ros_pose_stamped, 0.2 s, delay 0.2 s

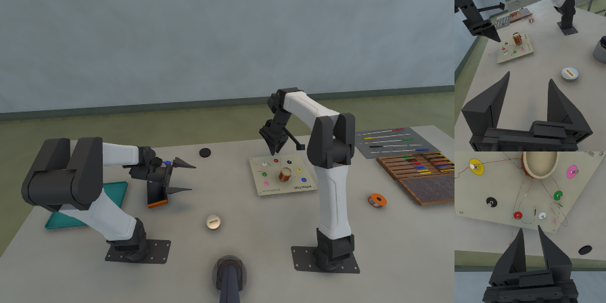R 448 -186 79, -3 16 -99, -63 76 14, 30. L 265 146 129, 6 -94 -33, -90 9 -42, 75. Camera -81 3 645, 68 3 -73, 4 -100 0
right_pose: {position: {x: 0.4483, y: -0.1862, z: 0.0788}, orientation: {x: -0.337, y: 0.938, z: 0.081, w: 0.014}}
right_gripper: {position: 0.0295}
left_pose: {position: {x: 0.2647, y: 0.1461, z: 0.1286}, orientation: {x: 0.451, y: -0.678, z: 0.503, w: 0.288}}
left_gripper: {position: 0.0750}

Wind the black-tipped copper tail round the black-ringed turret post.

right_pose: {position: {x: 0.4465, y: -0.1798, z: 0.0533}, orientation: {x: -0.321, y: 0.944, z: 0.072, w: -0.010}}
left_pose: {position: {x: 0.2645, y: 0.1459, z: 0.1286}, orientation: {x: 0.451, y: -0.679, z: 0.503, w: 0.289}}
